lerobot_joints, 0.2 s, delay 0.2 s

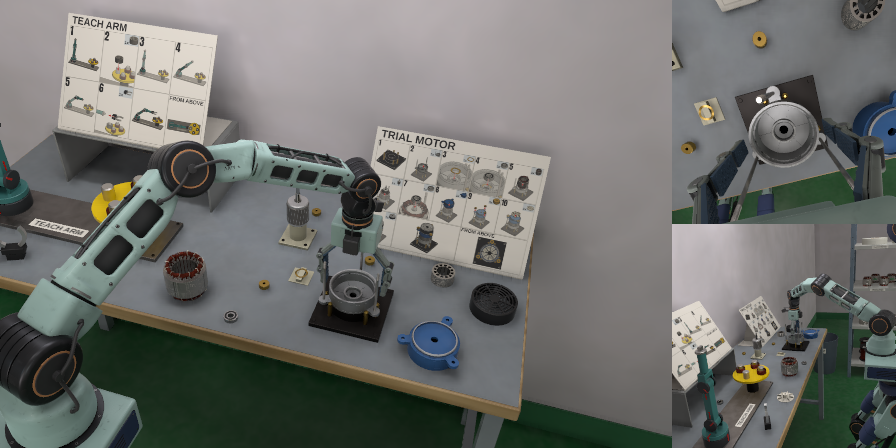R joints 15 59 -37 64 34 67 -51, 561 -355 81, 0 -1 -100, 0 -100 1, 122. Torso joints 384. Base. Camera -420 -580 1057, 75 21 -63, 29 -96 3
{"j1.pos": 15.3, "j2.pos": 59.2, "j3.pos": -37.0, "j4.pos": 63.5, "j5.pos": 33.8, "j6.pos": 66.9, "j7.pos": -51.1, "grip.pos": 88, "t1.pos": 384.4, "forward.pos": 0.0, "left.pos": 0.0, "turn_left.pos": 0.0}

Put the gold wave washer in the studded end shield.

{"j1.pos": 14.6, "j2.pos": 54.0, "j3.pos": -39.9, "j4.pos": 59.3, "j5.pos": 31.9, "j6.pos": 76.0, "j7.pos": -49.2, "grip.pos": 88, "t1.pos": 384.2, "forward.pos": 0.0, "left.pos": 0.0, "turn_left.pos": 0.0}
